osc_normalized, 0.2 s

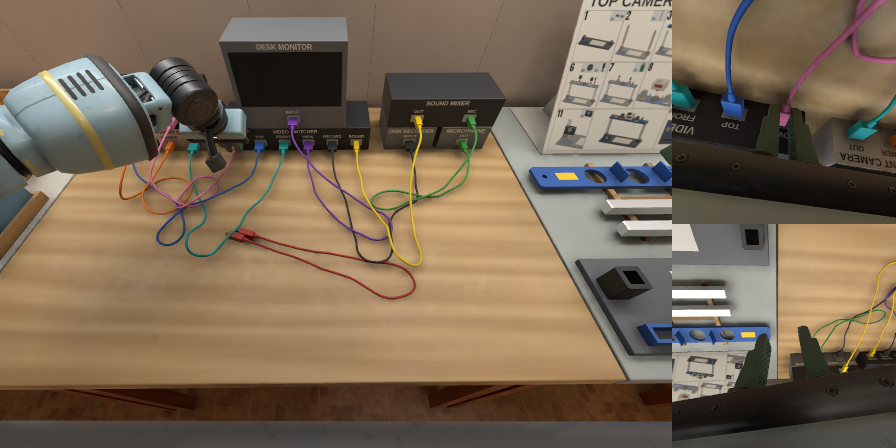R 464 -388 233, 25 7 -97, -26 97 0, 32. L 726 225 31, 51 1 -86, 0 100 1, 11. Base. Head 0 53. Camera 211 0 431, 60 0 -80, 0 -100 0

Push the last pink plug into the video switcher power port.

[0.000, 0.000, 0.000, 0.000, 0.000, 0.000, 0.42, 0.000, 0.000, 0.000, 0.000, 0.000, 0.000, 1.00, 0.000, 0.000, 0.000, 0.000, 0.000]
